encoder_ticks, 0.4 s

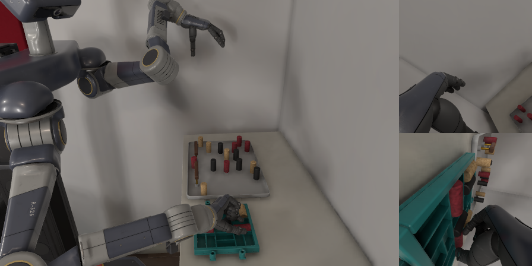R joints 74 58 -99 95 93 -28 -109, 556 -199 894, 82 2 -57, -2 100 0, 14, tips 15 27 125, 15 68 126, 7 43 69, -10 42 60, -22 39 54. L joints -27 109 47 98 -60 -110 -67, 490 303 1288, 31 8 -95, -95 12 -30, 96, tips 15 12 123, 21 -106 124, 4 -106 125, -13 -107 122, -28 -104 102. Torso joints 578. Base. Camera 441 -769 1471, 1 89 -45, 100 -2 -2
2888,2704,918,3132,3110,1731,806,14,15,27,125,15,68,126,7,43,69,-10,42,60,-22,39,54,1744,3287,2582,3167,1361,797,1283,96,15,12,123,21,-106,124,4,-106,125,-13,-107,122,-28,-104,102,578,0,0,2048

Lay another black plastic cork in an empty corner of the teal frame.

2863,2772,930,3167,3085,1740,939,15,15,27,125,15,67,126,6,44,73,-10,41,65,-22,39,57,1745,3287,2583,3167,1362,798,1282,96,15,12,123,21,-106,124,4,-106,125,-13,-107,122,-28,-104,102,578,0,0,2048
